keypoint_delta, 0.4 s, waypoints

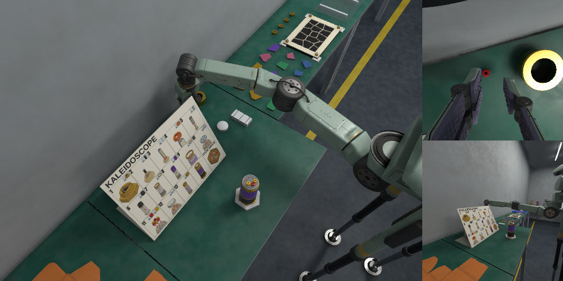R -130 1028 822, -10 99 13, 80 0 60, 28. Base. Camera 1088, -2 85 52, 100 3 0

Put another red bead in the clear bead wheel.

R490508499498499503497499504
